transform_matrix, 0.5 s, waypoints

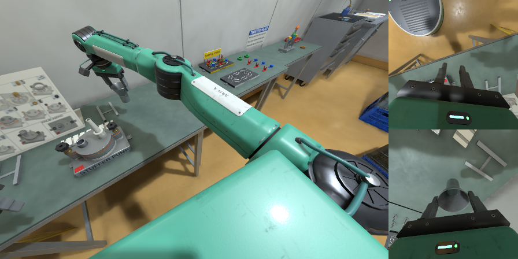R 802 19 165, 11 -10 -99, 62 78 0, 73. L 390 340 161, 0 0 -100, 36 93 0, 32. Base. Camera 124 -34 525, 56 -31 -77, -48 -88 0
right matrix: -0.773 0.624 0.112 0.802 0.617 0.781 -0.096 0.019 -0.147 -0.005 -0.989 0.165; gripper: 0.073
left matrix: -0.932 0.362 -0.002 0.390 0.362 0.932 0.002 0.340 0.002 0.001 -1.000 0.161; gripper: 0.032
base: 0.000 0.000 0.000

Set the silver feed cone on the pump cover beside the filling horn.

right matrix: -0.761 0.639 0.113 0.726 0.631 0.769 -0.097 0.108 -0.149 -0.003 -0.989 0.196; gripper: 0.063
left matrix: -0.932 0.362 -0.001 0.389 0.362 0.932 0.002 0.339 0.002 0.002 -1.000 0.161
